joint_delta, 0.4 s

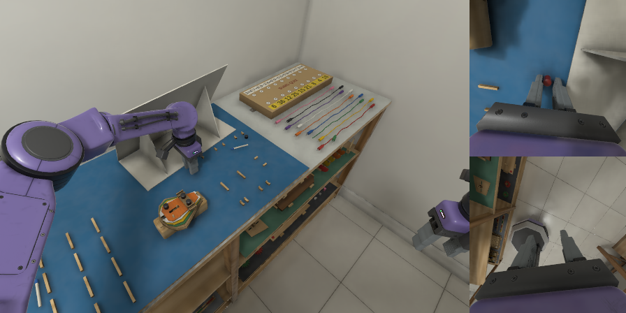R joints 146 104 45 128 39 133 -10, 357 -400 146, 0 0 -100, -17 -99 0, 50. L joints 104 17 45 59 -32 -77 5, 634 185 36, 0 0 -100, 70 71 0, 23. Torso joints 726. Base. Camera 131 5 623, 69 4 -72, 6 -100 0

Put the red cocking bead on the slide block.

L493498497496497508497500 B500500500
